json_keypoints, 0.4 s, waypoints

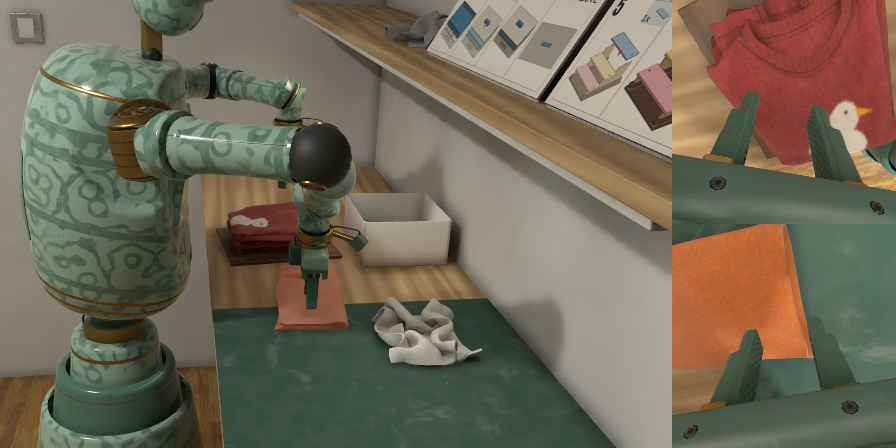R 380 -159 71, 1 15 -99, -10 -98 -15, 37. L 394 296 161, 0 0 -100, -50 -87 -1, 40. Base. Camera 137 -1417 693, 21 92 -35, 98 -20 5
{"right": {"points": [378.6, -176.1, 189.3, 382.7, -130.4, 74.7, 377.0, -187.0, 66.3]}, "left": {"points": [393.9, 295.2, 281.3, 379.3, 269.5, 161.2, 409.5, 321.7, 161.5]}, "base": [0.0, 0.0, 0.000]}

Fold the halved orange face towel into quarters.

{"right": {"points": [380.2, -173.5, 136.6, 384.5, -126.3, 22.3, 378.5, -185.8, 13.5]}, "left": {"points": [393.6, 295.2, 281.5, 379.0, 269.6, 161.3, 409.2, 321.8, 161.7]}, "base": [0.0, 0.1, 0.000]}
